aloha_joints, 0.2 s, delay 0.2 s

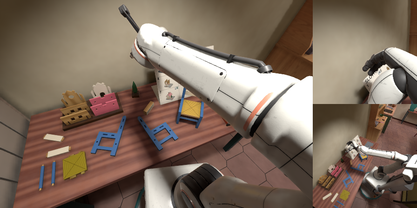R joints -24 -24 125 -66 41 115, 589 140 407, 62 42 -66, 62 -78 8, 104, tips 22 3 177, 33 130 178, 9 127 178, -14 57 94, -31 55 85. Torso joints 485. Base. Camera 16 149 726, 63 -7 -78, -10 -99 0
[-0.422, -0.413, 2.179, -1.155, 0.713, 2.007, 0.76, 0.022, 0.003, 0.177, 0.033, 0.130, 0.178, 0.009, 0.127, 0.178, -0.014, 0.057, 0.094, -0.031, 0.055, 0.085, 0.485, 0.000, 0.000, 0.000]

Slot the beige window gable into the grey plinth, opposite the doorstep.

[-0.525, -0.286, 2.108, -1.256, 0.751, 1.986, 0.51, 0.022, 0.021, 0.177, 0.033, 0.110, 0.178, 0.009, 0.108, 0.178, -0.014, 0.057, 0.094, -0.030, 0.055, 0.085, 0.485, 0.000, 0.000, 0.000]
